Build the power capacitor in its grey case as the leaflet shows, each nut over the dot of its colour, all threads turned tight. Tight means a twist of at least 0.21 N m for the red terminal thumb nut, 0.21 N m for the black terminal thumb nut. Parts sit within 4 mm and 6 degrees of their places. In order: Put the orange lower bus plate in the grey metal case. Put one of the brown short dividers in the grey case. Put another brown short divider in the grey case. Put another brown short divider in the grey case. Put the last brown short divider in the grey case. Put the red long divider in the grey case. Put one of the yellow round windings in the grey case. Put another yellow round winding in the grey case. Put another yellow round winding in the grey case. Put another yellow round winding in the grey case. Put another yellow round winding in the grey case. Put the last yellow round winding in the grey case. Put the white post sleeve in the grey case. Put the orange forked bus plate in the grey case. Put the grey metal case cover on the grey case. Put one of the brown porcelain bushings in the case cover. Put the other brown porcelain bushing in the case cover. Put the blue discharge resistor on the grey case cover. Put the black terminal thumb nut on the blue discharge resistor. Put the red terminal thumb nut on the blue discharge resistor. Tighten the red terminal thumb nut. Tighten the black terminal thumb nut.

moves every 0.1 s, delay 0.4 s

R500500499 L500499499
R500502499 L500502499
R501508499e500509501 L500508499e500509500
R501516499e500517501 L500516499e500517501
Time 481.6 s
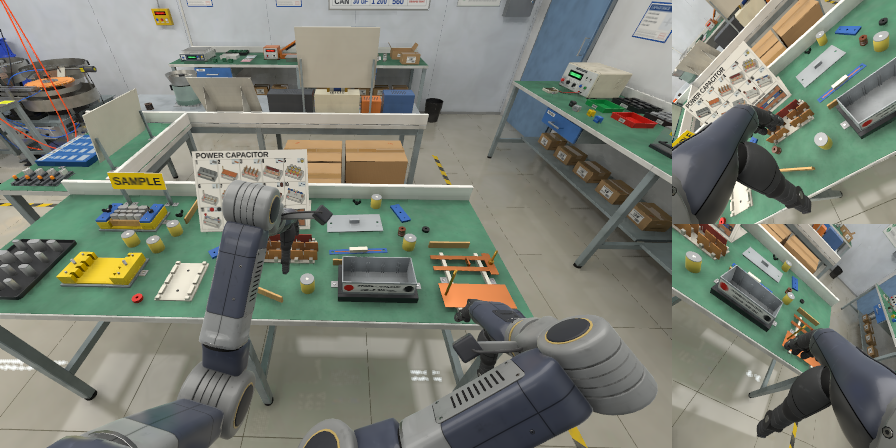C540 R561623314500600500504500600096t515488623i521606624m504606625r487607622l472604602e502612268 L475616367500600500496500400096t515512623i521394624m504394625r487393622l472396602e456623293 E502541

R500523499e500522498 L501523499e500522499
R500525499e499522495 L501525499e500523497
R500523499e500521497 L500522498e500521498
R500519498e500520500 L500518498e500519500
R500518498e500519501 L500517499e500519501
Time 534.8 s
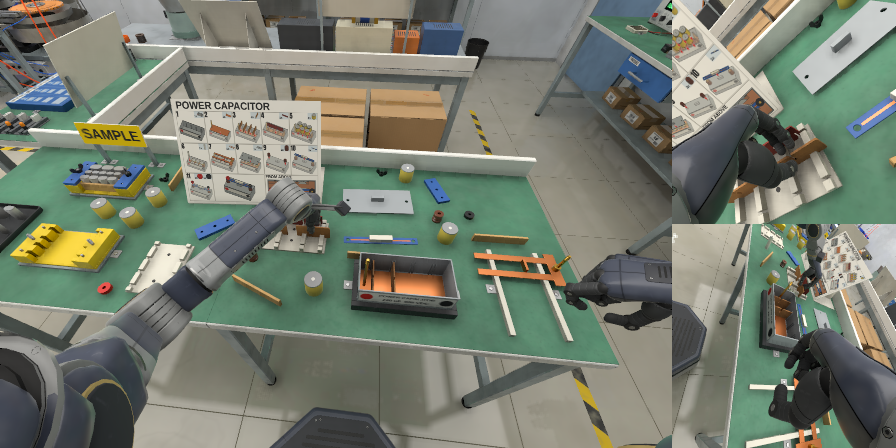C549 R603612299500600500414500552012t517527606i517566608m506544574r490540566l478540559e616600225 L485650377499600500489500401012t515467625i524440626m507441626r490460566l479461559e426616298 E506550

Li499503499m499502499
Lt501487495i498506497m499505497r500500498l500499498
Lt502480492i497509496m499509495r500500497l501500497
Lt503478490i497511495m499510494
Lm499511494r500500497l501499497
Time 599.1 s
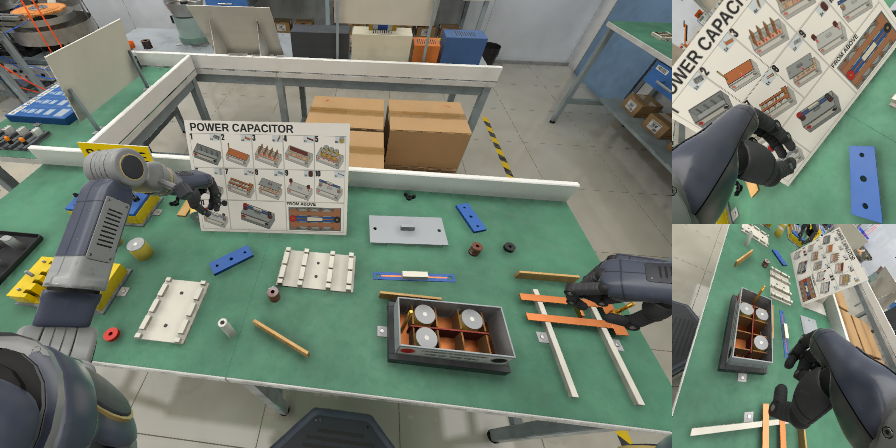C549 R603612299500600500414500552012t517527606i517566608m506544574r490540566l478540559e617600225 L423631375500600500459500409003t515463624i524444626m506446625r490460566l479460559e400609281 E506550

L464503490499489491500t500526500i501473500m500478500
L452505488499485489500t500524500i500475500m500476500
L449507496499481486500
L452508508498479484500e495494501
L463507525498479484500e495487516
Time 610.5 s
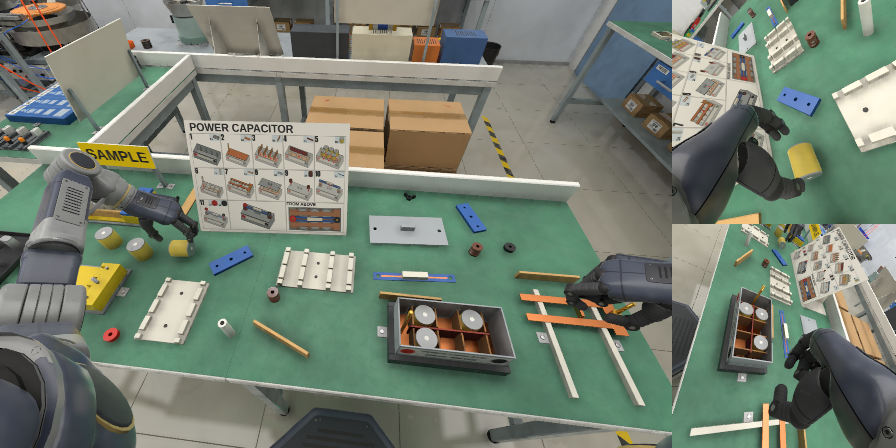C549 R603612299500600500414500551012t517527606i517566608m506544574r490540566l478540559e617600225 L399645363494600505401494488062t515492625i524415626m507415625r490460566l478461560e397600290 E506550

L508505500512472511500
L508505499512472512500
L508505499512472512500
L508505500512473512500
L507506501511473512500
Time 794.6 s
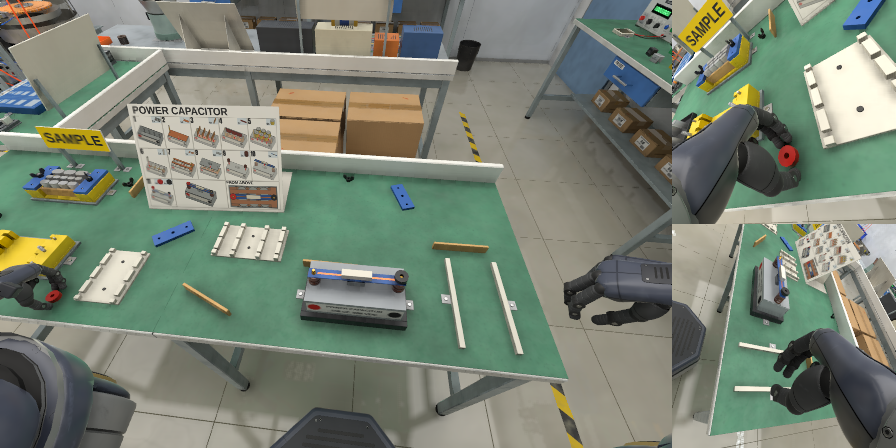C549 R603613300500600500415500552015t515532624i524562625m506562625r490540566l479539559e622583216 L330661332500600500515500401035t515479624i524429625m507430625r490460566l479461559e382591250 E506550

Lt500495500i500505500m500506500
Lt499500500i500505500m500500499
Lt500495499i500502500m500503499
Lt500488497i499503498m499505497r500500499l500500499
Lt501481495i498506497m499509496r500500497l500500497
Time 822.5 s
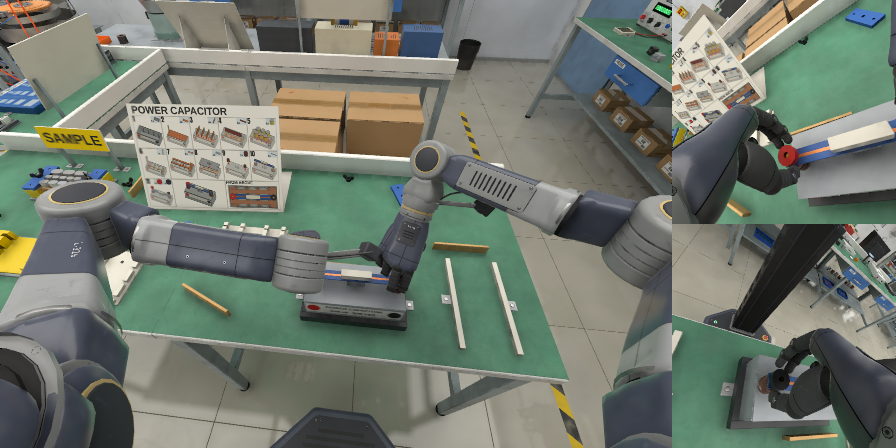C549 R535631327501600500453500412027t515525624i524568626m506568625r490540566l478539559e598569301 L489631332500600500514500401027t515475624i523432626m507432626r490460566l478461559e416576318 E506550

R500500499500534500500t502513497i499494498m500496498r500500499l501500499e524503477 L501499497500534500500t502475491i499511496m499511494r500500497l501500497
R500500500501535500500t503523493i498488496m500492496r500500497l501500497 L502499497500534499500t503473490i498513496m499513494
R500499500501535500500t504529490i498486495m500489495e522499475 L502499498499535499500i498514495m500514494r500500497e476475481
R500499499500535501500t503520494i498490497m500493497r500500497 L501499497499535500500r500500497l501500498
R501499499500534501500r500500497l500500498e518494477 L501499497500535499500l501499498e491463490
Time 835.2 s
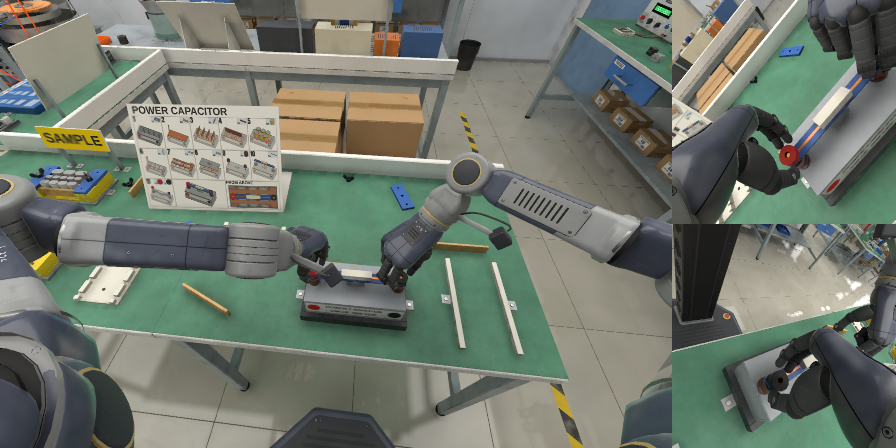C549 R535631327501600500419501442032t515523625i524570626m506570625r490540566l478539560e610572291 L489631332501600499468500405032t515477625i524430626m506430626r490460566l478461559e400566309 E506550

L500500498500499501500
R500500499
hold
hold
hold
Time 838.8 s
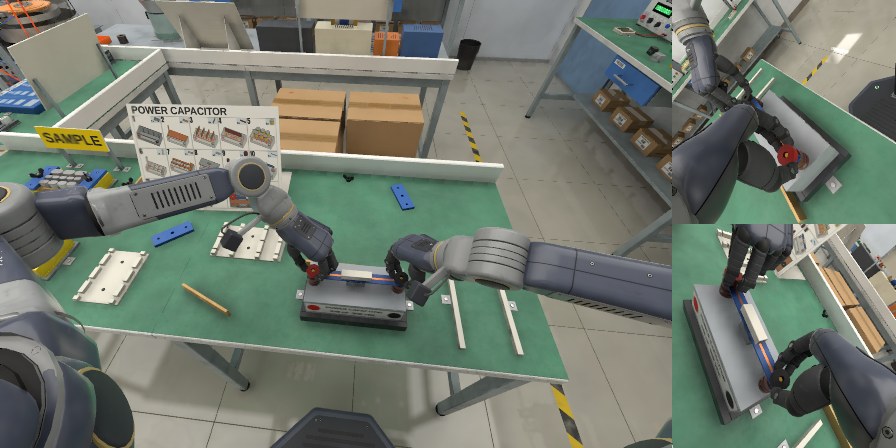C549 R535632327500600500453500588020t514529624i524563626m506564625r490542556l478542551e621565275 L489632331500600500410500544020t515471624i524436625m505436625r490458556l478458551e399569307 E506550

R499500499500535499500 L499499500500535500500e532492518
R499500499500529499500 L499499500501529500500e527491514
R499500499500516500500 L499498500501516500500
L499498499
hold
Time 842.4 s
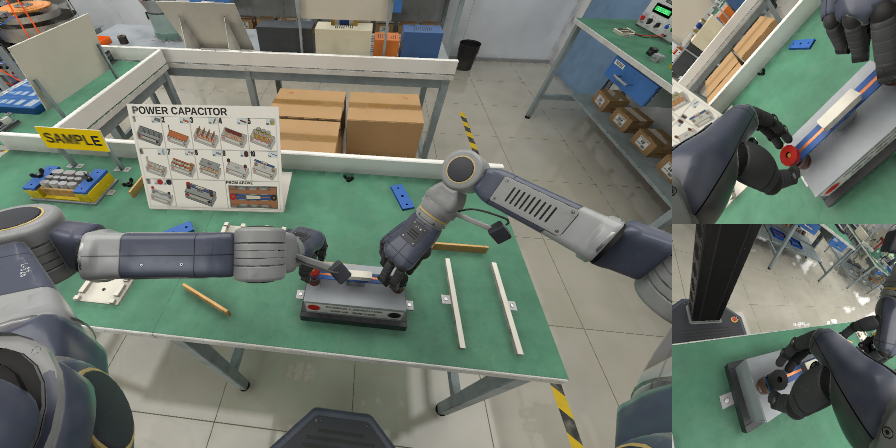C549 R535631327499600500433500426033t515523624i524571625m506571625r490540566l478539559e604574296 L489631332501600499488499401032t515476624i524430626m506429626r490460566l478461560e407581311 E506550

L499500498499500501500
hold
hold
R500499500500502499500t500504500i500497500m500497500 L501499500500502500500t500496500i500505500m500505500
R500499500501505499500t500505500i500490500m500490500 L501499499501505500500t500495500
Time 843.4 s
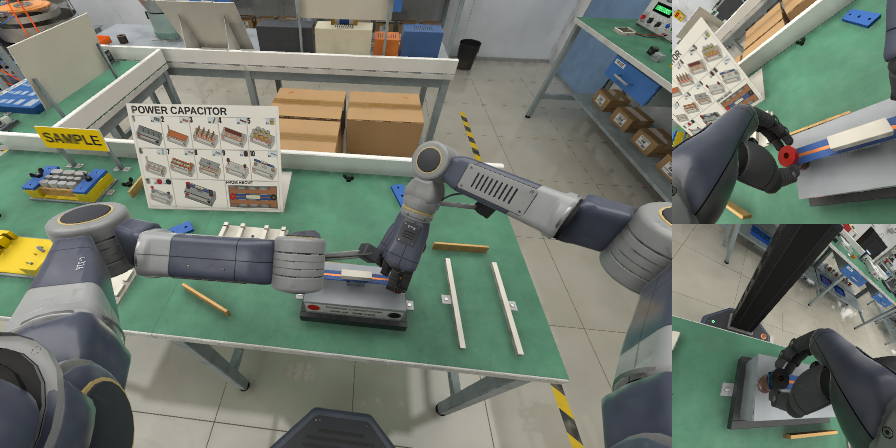C549 R535631327501600500449500414024t514526625i524565626m506564626r490540566l478539559e599571300 L489631332500600500509500400025t516474625i524435626m506434626r490460566l478461560e414584315 E506550

R499499499500535501500t504526491i498487496m500488494l501500497 L501499498500535500500t502472490i498511496m500511495l501500497
R500499499500535501500i498486496r500500497e522500475 L501499498500535500500t502472490i498512496m500512495r500500497
R500499499501534500500m499489496r500500497l501500498 L500499498499535499500r500500497l500500498
R500499499501534500500t503518495i498490498m499493498l501500498 L500499498499535499500t500480494i499508498m500509497l500500498e486464490
R500499499500534500500t503517495r500500497l500500498 L500500497500535499500i499509498r500500497l500500498
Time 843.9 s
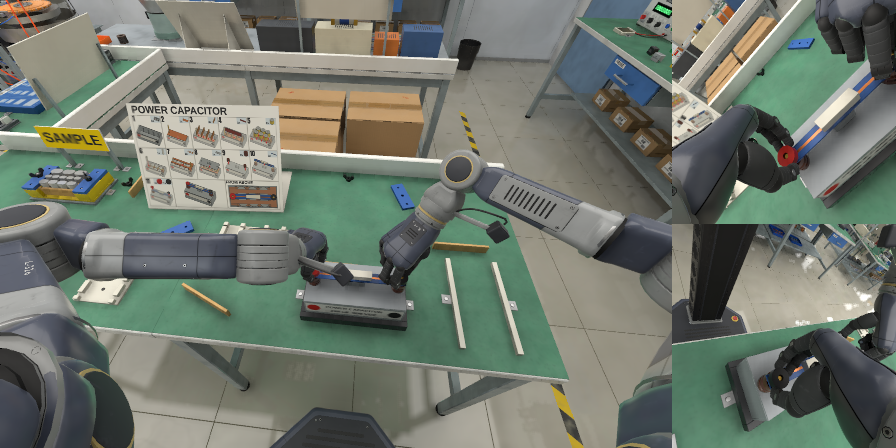C549 R535632327501600499411500454020t514529623i524565625m506564624r490540564l479540557e610573290 L490632332499600500456500410021t516472624i523437625m506436625r490460563l479461557e399575306 E506550

R500499499500532500500l500500498 L499500498500532499500t501477493i499510497m500511496l501499498e502464501
R500499499500530500500r500501497l500500498 L499499499500529499500t502474491i498512496m500513495r500499497l500499498
R501500499500529500500e507480491 L499499499500529500500t502473490m499514494l500499498e499510501
R501500499500530500500i499490497r500501498l500501498 L499500499500531500500l500500498
R500500499500531500500e503486497 L499500499500532499500t500478492i499510496m499511495r499499498l500499498
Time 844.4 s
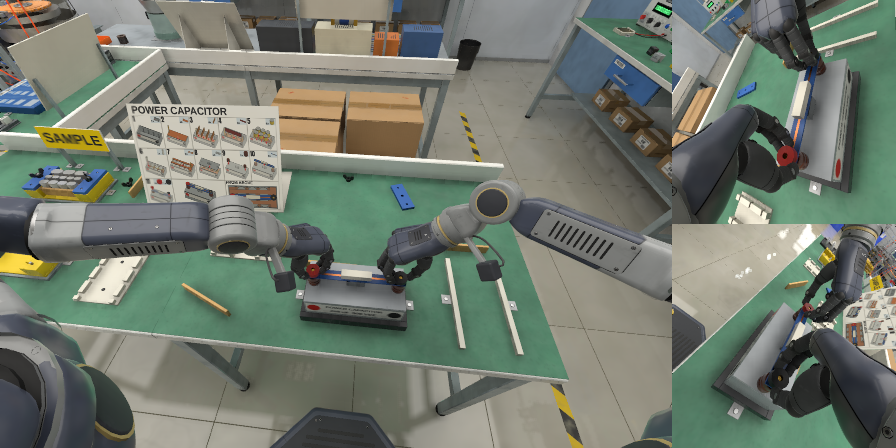C549 R535632328501600499401501510021t514528624i524565626m505563625r490540560l479540554e618571280 L489632331499600500413499450021t516472624i524437625m506435625r491460560l479460555e393561302 E506550

R500500498500531500500 L499499499500531499500
R500500498500531500500t504519494r499501499l500501499 L500499499500531500500t500476491i498512496m501513495r499499499
R500500498500533500500t504522493i498489496m500491496 L500499499500533500500t500475491i498513496m500514494r500498499e519512517
R500499499500535500500t505524492i498488496m500490496r500501499 L499499499500535500500t499477492i498511497m500512495
R500499499500535500500t505525491i498487495r500502499 L499499499500535501500t500474491i498513496m500514494e525503521
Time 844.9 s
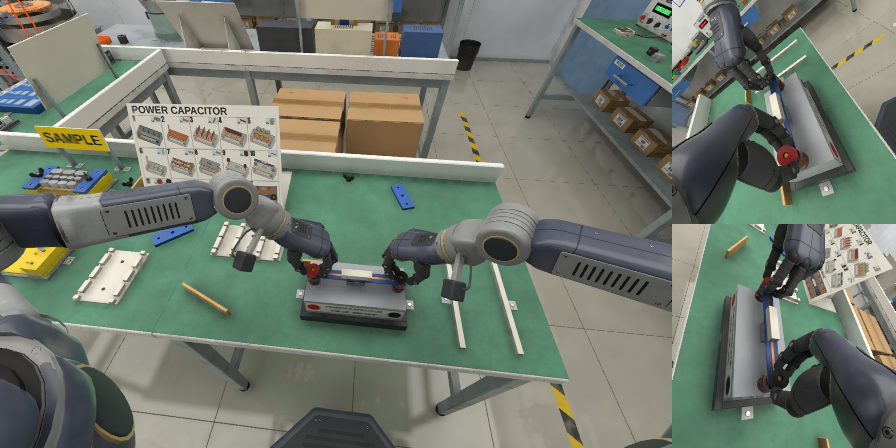C549 R536631328500600499422501562020t514528624i524565625m505563625r490541557l478541552e622561275 L489631332500600500400500504020t517471624i524437625m505435625r490459557l479459551e394564303 E506550

R499499500500535499500 L499499499500535501500
R499499500500536499500 L500499500501535500500t499482494i498509497m500510496e531498522
R499499499500536499500 L500499500500535500500i498508497
R499500499500536499500 L500499500500535500500t499480494i498509497
R499500499500533499500 L500499500500532500500t499478492i498511496m500512495e529495515
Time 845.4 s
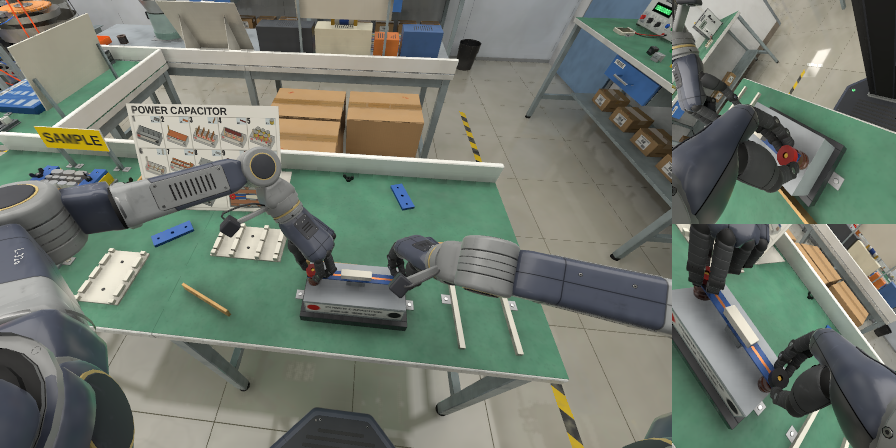C549 R535631327499600499480500598020t514529624i525565625m505563625r490543556l478541551e617574280 L489631331500600500427500568020t517471624i524437625m506435625r490457556l478458551e407571313 E506550

R499499499500520499500 L501499500501520500500t499475491i498512496
R499499499499507499500 L501499500t499474490i498513496m500513494
hold
Lt499474491
R499499500500500500500t505519494i498490497m500492497 Lt499480494i498509497m499510496
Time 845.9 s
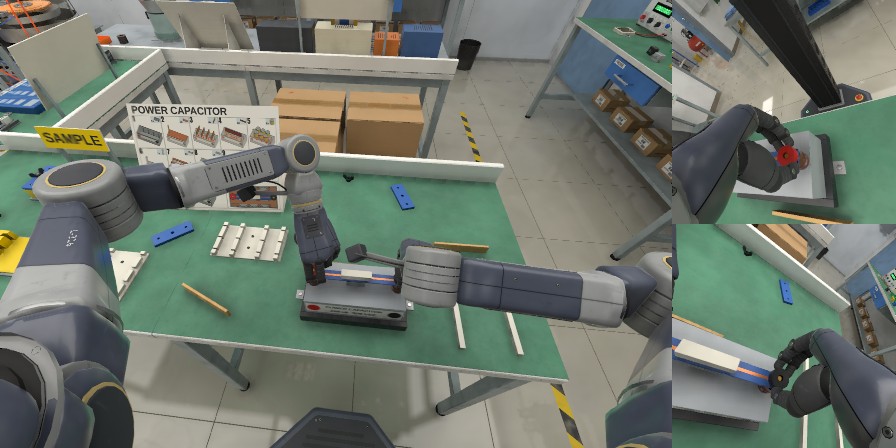C549 R535631327499600500536500593020t513529624i525564625m505563625r490543556l478541551e604584293 L489632332501600499475501597020t517471624i524437625m506435625r490457556l478458551e421570321 E506550

R499499500500498500500t502507499i499497499m500497499 L501499499500498500500t500493498i499503499m500504499
R499499500500495500500t500499500i500501500m500501500 L501499500500495500500t500501500i500499500m500499500
R499499499500489500500t500498500i500502500m500502500e510491494 L501498500501488500500t500502500i500498500m501498500
R499498499499481500500t500498500i500503500m500503500 L501497499501479500500t500503500i500497500m500497500
R499497499499468500500t500497500i500504500m500504500 L500497499501465500500t500504500i500496500m500496500e471500485
R500497499500457500500i500503500 L499497499500453500500
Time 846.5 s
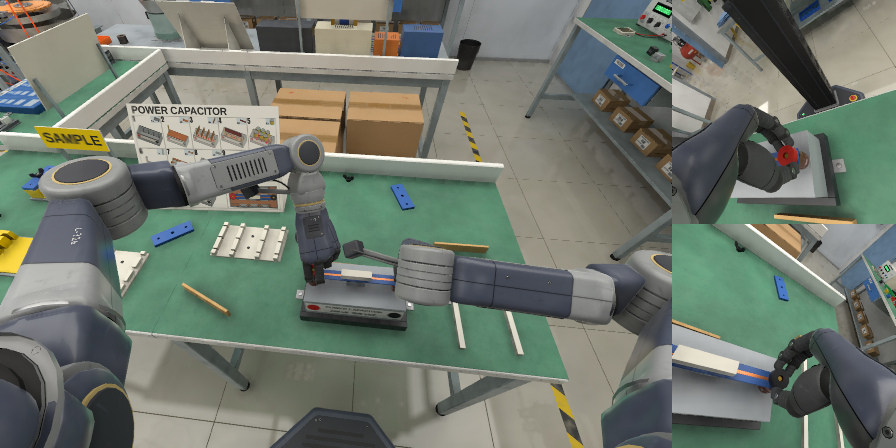C549 R535631327499600500535500594021t513528624i524565625m505563625r490543556l478541551e604584293 L489631332500600499475501597022t517472624i524436625m506435625r490457556l478458551e421570321 E506550

R501498498500453500500i500501500e532470464 L499498499500448500500e458499471
R501499498500453500500t501499500m500502500r500499502l500499502 L499499498500448500500t499500500r500502504l500500502
R501499499500459501500i500501500m501502500r500498506l501498505e513463483 L499500499500454499500i500499500l500501503e471490475
R500499500500466501500r500498504l500499504 L500501499500462499500r500502507l501502506
R501499501500470501500t501500500r500497504e499469501 L500502500501466500500t499500500e487474490
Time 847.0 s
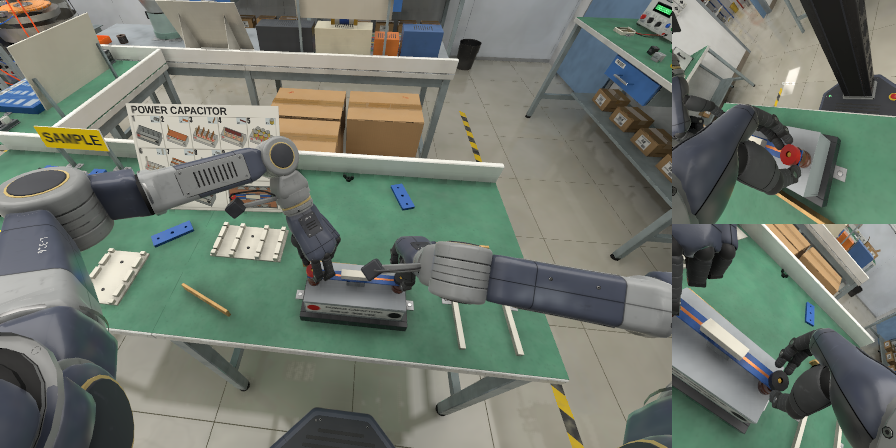C549 R535630327500600499480501598030t513524624i524569625m505568625r490543556l478541551e618573279 L489630332500600500424500564031t517477624i524431625m506430626r490457556l478458551e404570311 E506550

R501499501500473501500i499500500r500498504l500500502 L499502499501469500500r500500503l500500503e496465495
R501499500500475501500 L499501499500472500500r500500502l500500502
R499499499500476501500 L500500498500473500500r500500502l500500502
R499500499500476500500r500500502l500500502e499534501 L501500497500475500500e503488501
R500501499500468500500e494543506 L501500498500483499500r500500502
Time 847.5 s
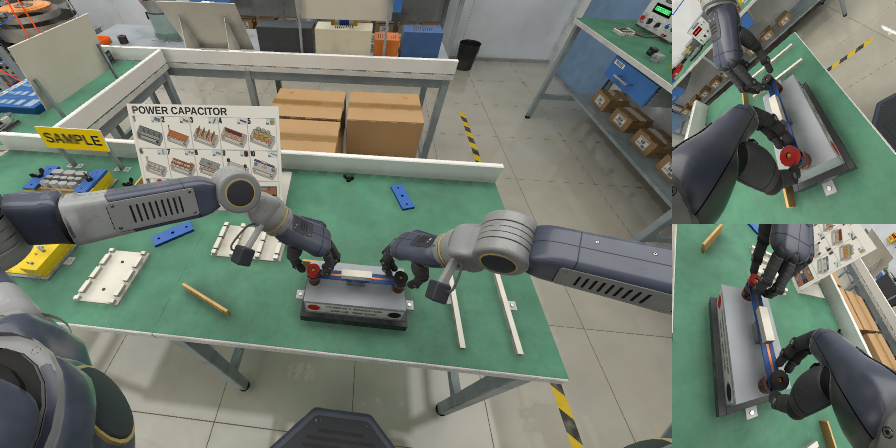C549 R535630327501600499422501563032t514523624i524570625m506570625r490540561l478540555e621557276 L489631332499600500400499492032t516477624i524430626m506430626r490459563l479460557e394558303 E506550

R500502499500458500500r500501501 Ll500501501
R499502499500453500500r500501501l501500501
R499502499500453500500e476507533
R500501499501468500500
R500500500l500499501
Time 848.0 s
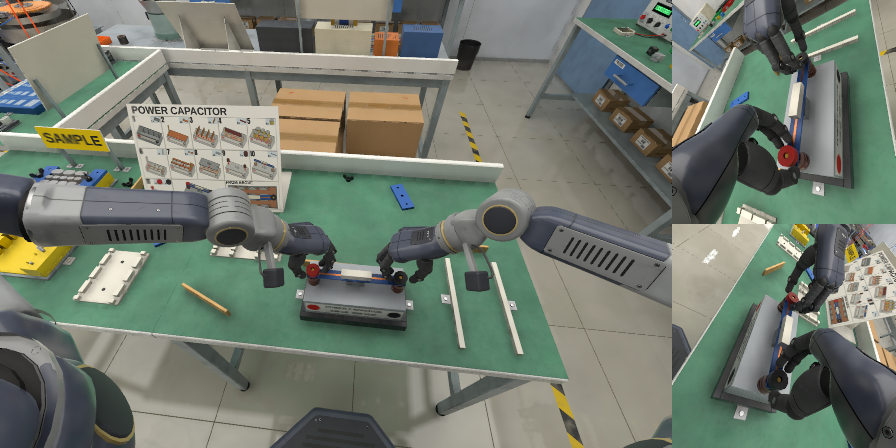C549 R535631327500600499401501513032t515523624i523570625m506570625r490539565l478540558e618573279 L489632332500600500412500453032t515477624i524430626m506430626r490459565l479460559e395552303 E506550

R500500499500498500500
hold
hold
R501500499500502499500t500502500i500499500m500497500 L500500500500501500500t500497500i500503500m500503500
R501500498500505499500t500504500i500491500m500495500 L500500499500504500500t500495500i500506500m500506500
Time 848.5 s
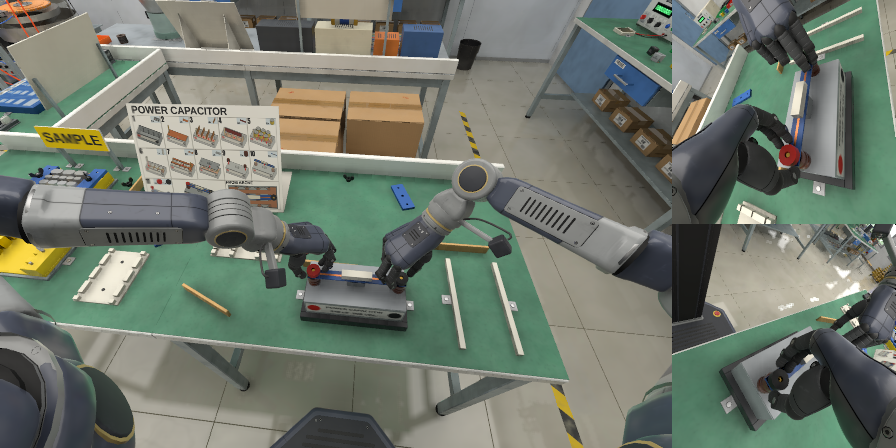C549 R535631327500600500409500459032t515523624i523570625m506570625r490540566l479539559e612575288 L489632332500600500412500453032t515477624i524430626m506430626r490459566l478461560e395552303 E506550

R500500498500509500500t500504500m500495500 L500500498500509500500
R500500499500513500500t500504500i500496500m500495500 L500499498500513500500t500495500i500506500m500506500
R501500499501520500500t500499500i500501500m500495500e511497486 L500500498500519500500t500496499i499502499m500503499
R501500500501527500500t502509498i499496499m500496498r500500499l501500499 L500500498500525500500t500486496i499507498m500507497r500500498l501499498
R501500500500530500500t503519495i499490497m500492496r500500497l501500497 L500500497500530500500t501479493i498510497m500510495r500500497
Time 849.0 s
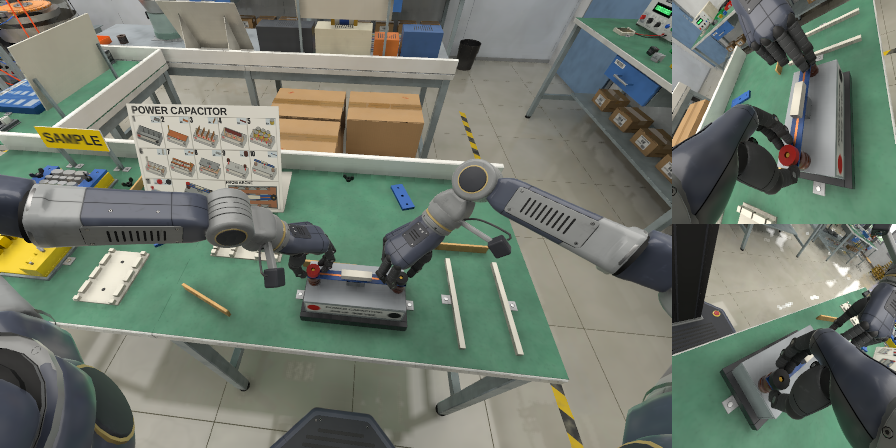C549 R535632327501600500407501464026t515526624i524566625m506567625r490540566l478539560e613575286 L489632332500600500410500457026t515474625i524433626m506433626r490459566l478461560e395551303 E506550

R501500500500532500500t504527490i498485495m499488494e512488483 L500499497500532500500t500480494l501499497
R500499500500533500500t503520494i498489497m499491497r500500497 L500499498500532500500t500483494i499509497m500509496r500500497
R500499499500533500500t503517495i498490497m499493497r500500497l501501497 L499499498500532500500r500500497l500500498e515515514
R501499499500532500500 L499499498500531500500t501481494i499509497l500500498
R501500499500532500500t501517495r500500497 L499499498500531500500t502478493i498510497m499511495r500500497l500500498
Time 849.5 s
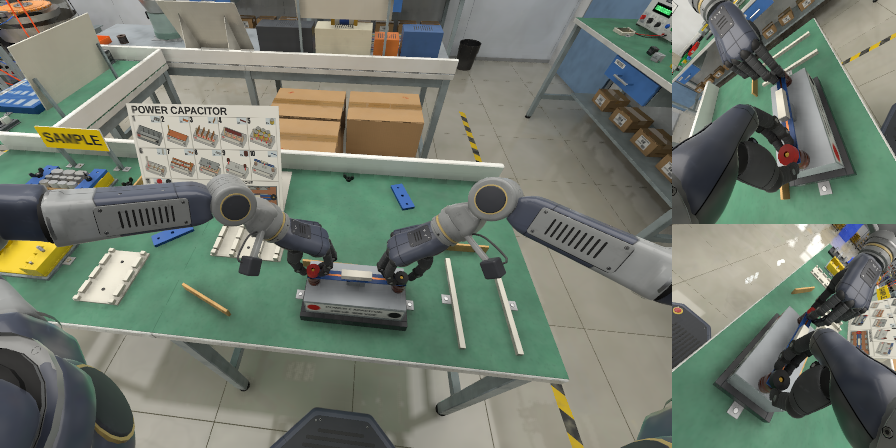C549 R535632327501600499400501502022t514527624i524564625m507564625r490540565l479539559e618573279 L489631332500600500400500494021t516472624i524435625m506436625r490459564l479461558e394560303 E506550

R500500498500533500500t501518495i498489497m500492497r500500497l500500498e500496500 L499499499500532500500t502477492i498511497m499512495l500499498e522503518
R500500498500533500500l500500498 L499499499500532500500t502476492r500499497l500499498
R501500499500533500500r500501497l500500498 L499499499500531501500t502475491i498512496m500513495l500499498
R501500499500533499500t503521493i498488496m500491496l500501498 L499499499500531501500r500499498l500499498e527497517
R500499499500533499500t503520493 L499499500501531500500r499499498l500499498
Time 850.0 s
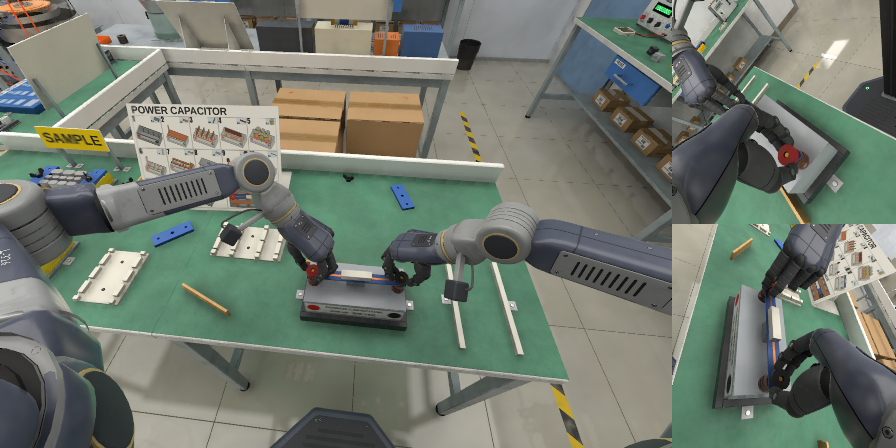C549 R536632327500600499424501564021t515528624i524564625m506564625r490540560l479540554e622563274 L489632331501600500417501556020t515471624i524436625m506435625r490459560l479460555e405570312 E506550

R500499499500533499500t502518495i498489497m500492497r499501499 L500499500501530500500
R500500499500533499500t502516495l500501499 L500499499500520501500e521497510
R500500499500533499500r499501499 L499499499500508501500
R500499499500533499500m500493497r500502499e472517528 L499499499
R500500498500532499500
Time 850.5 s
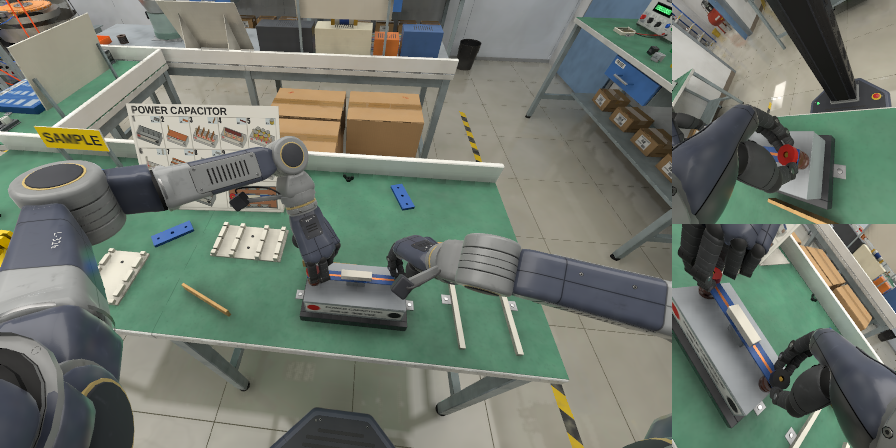C549 R535632327500600499475501597021t515528624i524564625m506564625r490541557l479541551e617577280 L489632331501600500463500593020t515471624i524436625m506435625r490458557l478458551e419569321 E506550

R500499498500522499500
hold
hold
R500499499500498500500t502515496i499490497 L500499499500498500500t502479493i498511496m500511495r500499500
R499499499500495500500t501506499i499496499m500497499 L500498499500495500500t501491498i499505499m500505498
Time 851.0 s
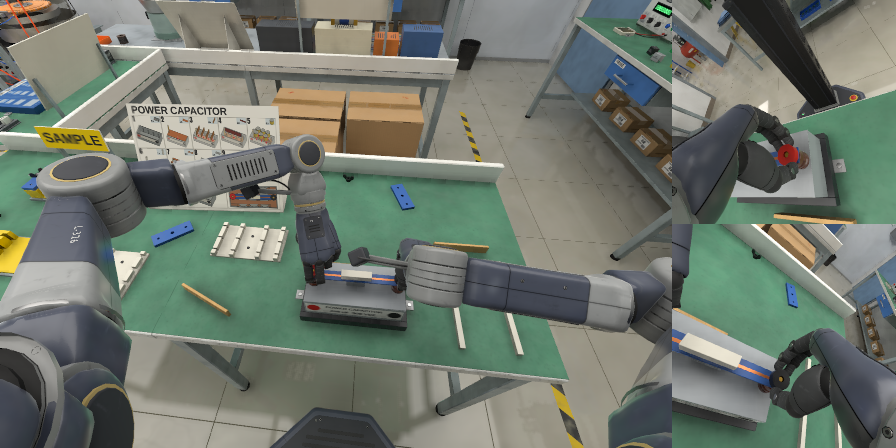C549 R535632327499600500531501595021t514528624i524564626m506564625r490543556l478542551e605585291 L489632332500600500476500597020t515471624i524436625m506436625r490458556l478458551e421568322 E506550

R500498499500489500500t500499500i500501500m500501500e510490494 L500498499500489500500t500501500i500499500m500499500r500501500
R500497499500480500500t500498500i500502500m500502500 L500497499501480500500t500502500i500498500m500498500r500501500
R499496499500465500500t499497500i500503500m500504500 L500496499501466500500t500503500i500497500m500497500e471499485
R499497498500453500500t499497500i500504500m500504500 L500496499500453500500t501504500i500496500m500497500e461498477
R500498498500450501500 L500497499500450499500m500497500e460497473
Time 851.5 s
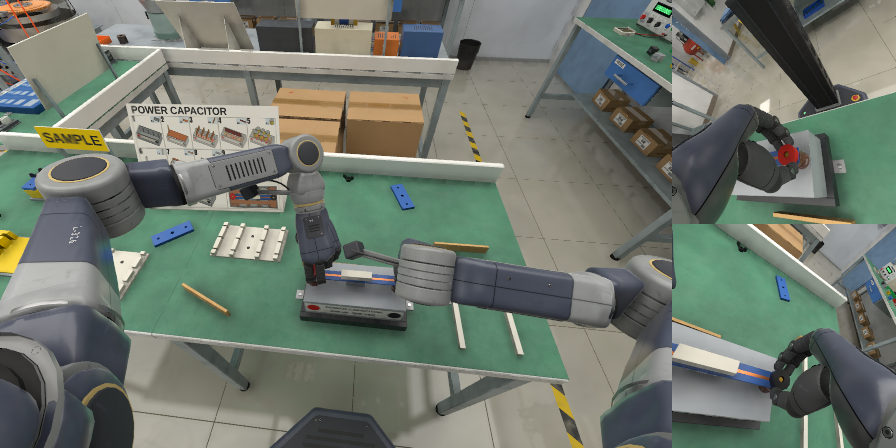C549 R535632327500600500532501595022t515527624i524564626m506565625r490543556l478541551e605585291 L489631331500600499470500595021t515472624i524435625m506435625r490457556l478458551e419569321 E506550

R500499498500452501500t500499500i500504500r500499502l500499501e523460473 L500499499501452499500t500502500r500501502l500501501
R500499499500458501500i500502500m500501500r500498506l500498505e512456487 L499500499500458500500r500502503l501503503
R501498501500465501500t501500500r500499504l500499504 L499500499500465499500r500501506l500501504
R501498501500468501500r500497504l501499506 L500500500500468499500l500501503
R500499501501470501500r500498504 L500499499500470500500r500500503l500500502e494469493
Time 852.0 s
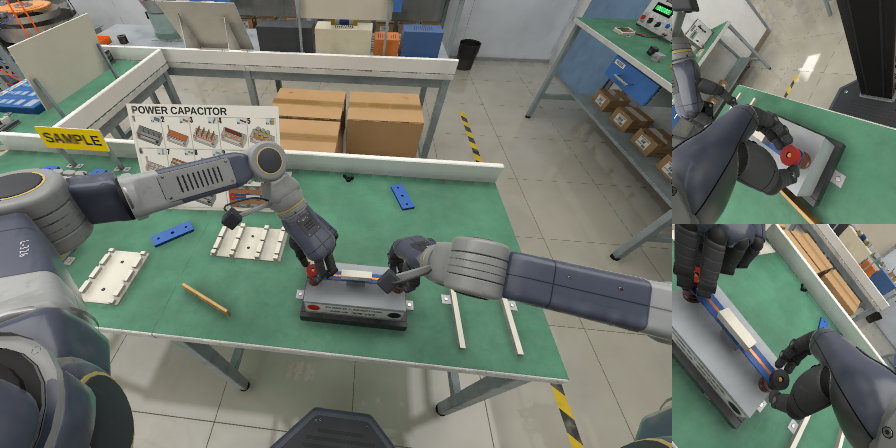C549 R535631327501600499467502595031t514523624i524569626m506569625r490543556l478541551e619574278 L489630332500600500418500557030t515476624i524431625m506431626r490458556l478458551e404568312 E506550

R500499500501473501500l501499504 L500499499501473500500r500500502l500500503
R500499499500475501500l500500502e499532500 L500499499501476500500r500500502
R500499499500476501500r500500502 L500500498500477500500r500500502l500500503e507471502
R500500499500477501500r500501501l500500501 L500500498500477500500r500500502e506484502
R499500499500476500500r500501501 L500500498499475500500r500500502l501500501
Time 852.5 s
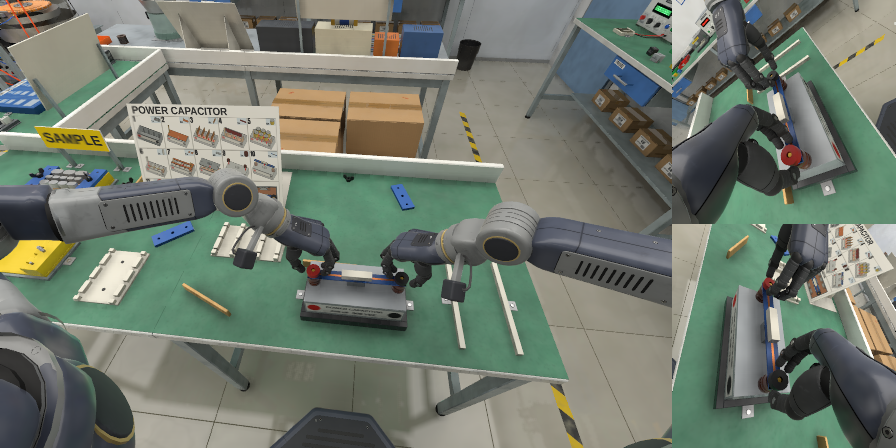C549 R536630327501600499415502553032t515523624i524571626m506570625r490539562l479539557e622559275 L489630332500600500400500492032t515477624i524430625m506430626r490460562l478460555e395558303 E506550

R499499499500474499500r500501501 L500499499500474500500l501500501
R499499499500473500500 L501499500501473500500
R499500499500473500500e486504520 L500499500501472499500l500501501
R500501499500466500500 L500500499500466500500
R501502500501455500500e472499534 L501501499500455500500e527537526
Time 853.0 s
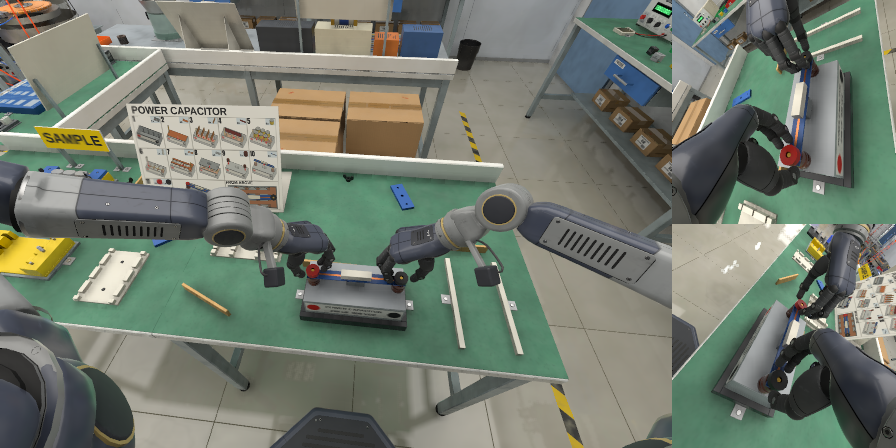C549 R535630327500600500400500505032t515523624i524571626m506570625r490540565l479539560e618572280 L489631331499600499417499445032t515477624i524430625m506430626r490460565l478460559e396548304 E506550

R500503500501449500500 L501502500500448500500
R500502500500447499500e461494538 L500503501500446500500e553531533
R500501499500460499500 L500502499501460501500
R500500499500482500500 L500500497501482502500
R500500498
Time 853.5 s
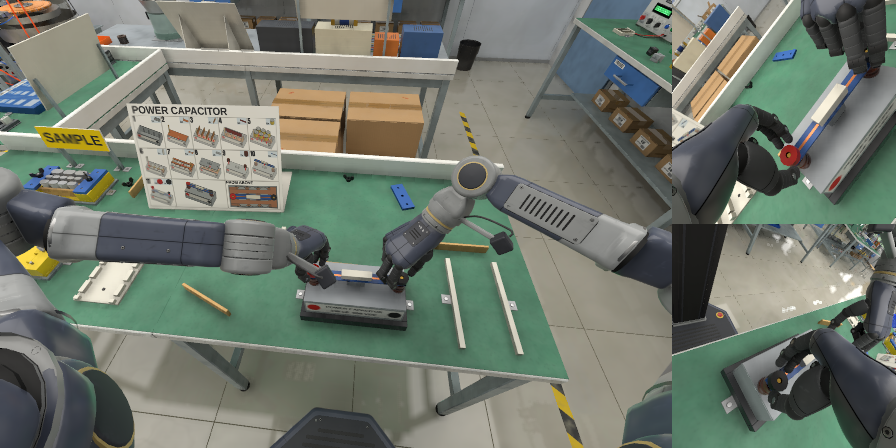C549 R535631327500600500415500448032t515523624i524571626m506570625r490540566l479539560e610574291 L489631332500600499461500408032t515477624i524430625m506430626r490460566l478461560e401564310 E506550

L500500498
hold
hold
R500500500500502499500t500504500i500494499m500496500 L500501500499502500500t500495500i499506500m500506500
R499500499500505499500t500510500 L500500500499504500500t500490500
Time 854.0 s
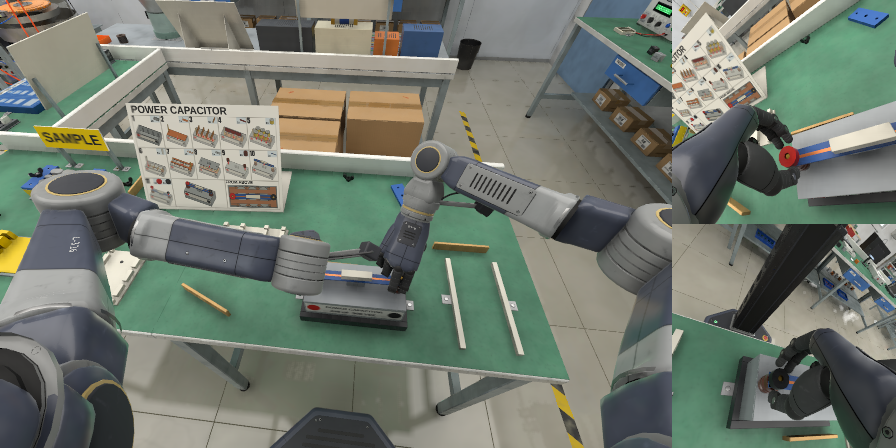C549 R535631327500600500456500410032t515523624i524571626m506570625r490540566l479539560e598572301 L489631332500600501517501401032t515477624i524430625m506430626r490460566l478461560e417573319 E506550

R499499499500509500500t500507500i500494500m500496500 L499500499499508500500t500496500i500506500m500506500
R500499499500513500500t500499500i500496500m500495500e509500493 L499500499500513500500t500499500i500501500m500501500
R500499498500520500500i500501500 L499500500500521500500t500493498i500503499m500504498r500500499l501500499
R500500499501527500500m500495500 L500500499500527500500t500485496i499506498m500506497r500500497l501500497e472484485
R499500500501530500500t501510498i499496499m500499499r500500499l500500499 L500499499500529499500t500480494i499508497m500508496
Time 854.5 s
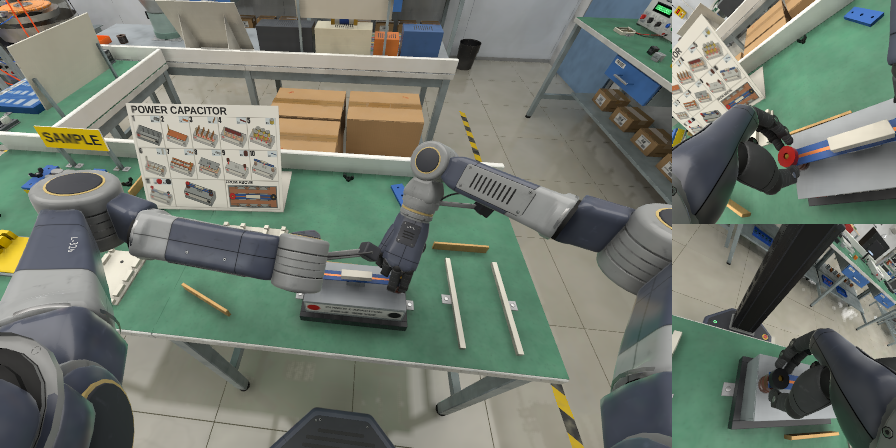C549 R535631327501600500451500413025t515527625i524566625m506567625r490540566l479539560e599572300 L489631332500600499512499401024t515474625i523435626m506435626r490460566l478461560e415572318 E506550

R500499500500528500500t501515497i499492499m500496498r500500497l501500497e518500482 L500499499500528499500m500507497r500500497
R501499499500517501500 L500499499501518499500i499509497m500508497r500500497l501499497
R500499498500506501500t503514497i499493498m499495498r500500497
Rt505513497r500500497l501500497 Lt498482495r500500497
L500498500500500500500r500500497l500500498
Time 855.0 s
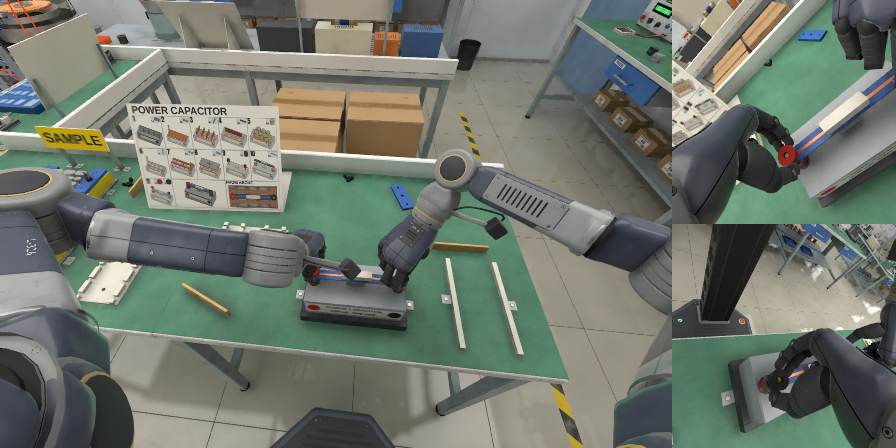C549 R535632327501600500418501443023t514526624i524565625m507564625r490540565l479539559e609574291 L489632332499600499469499405021t517472624i524436625m506437625r490460563l479461557e402565310 E506550

Rt505515496i499492498m500495498r500500497
Rt505517495m500494497r500500497l500500498 Lr500499497l500500498
R500499499500502500500t505518495i498491497l500500498 L500499499500502500500t497484495i499508498m500507498l500499498
R500499498500512500500t505515496i498492497m500496498r500501497 L500499499500512500500t497486496i499506498m500506498
R500499498500522500500t505512497i498493498m500497499l500501498e506502491 L500499499500522500500t496488497i499505499m500505499r500499499e489479490
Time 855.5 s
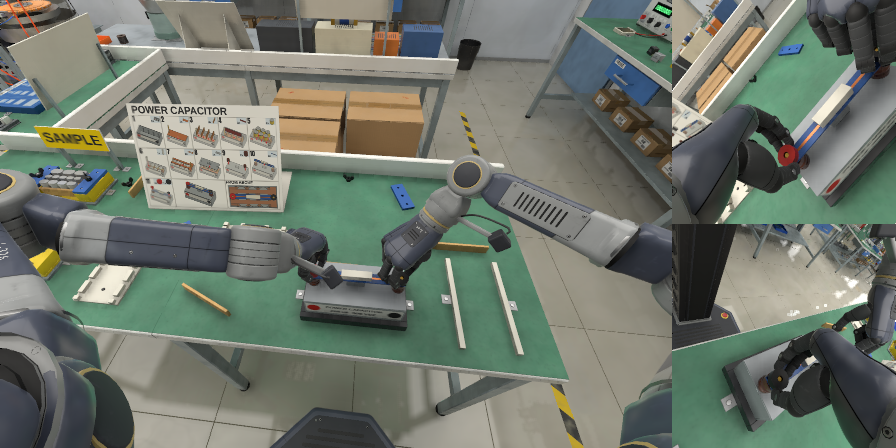C549 R535632327500600500412500452021t513527624i524564625m506563625r490540561l480539555e610574290 L489632332500600499459499409021t517472624i524437625m506437625r490460559l479460554e401564309 E506550

R500499498500526500500t505511497i499494498m500498499 L499499499500527500500t496489497i499504499m500504499l500499499
R500499498501526500500t505510498m500498500r499501499e514498481 L500499498500526500500t495491498m500503499r499498499
R500499499501516500500t505509498l500501499 L500499498500516499500
R500499499500506500500i499495499m500498500r499502499 L501499498500506499500t494492498i500506499m500502499
Rt506509498l500501500
